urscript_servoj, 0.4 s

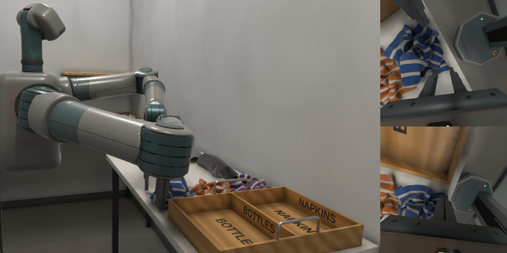R joints 80 64 -87 138 -94 78 -24, 409 -242 22, -1 20 -98, -99 -13 -2, 2. L joints 100 3 -106 111 94 -72 -5, 436 -89 26, 0 0 -100, -93 37 0, 38. Torso joints 603. Base. Camera 47 -1274 445, 40 90 -16, 92 -40 4
servoj([1.4014, 1.1115, -1.5203, 2.4079, -1.6355, 1.3629, -0.4119]) # right
rq_move(251) # right
servoj([1.7480, 0.0493, -1.8480, 1.9459, 1.6384, -1.2589, -0.0909]) # left
rq_move(180) # left
set_torso([0.603])
set_base([0.000, 0.000, 0.0000])

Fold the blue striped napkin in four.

servoj([1.3872, 1.1405, -1.5117, 2.4058, -1.6279, 1.3250, -0.4021]) # right
rq_move(255) # right
servoj([1.7381, 0.0428, -1.8531, 1.9442, 1.6287, -1.2568, -0.3357]) # left
set_torso([0.605])
set_base([0.000, 0.000, -0.0005])
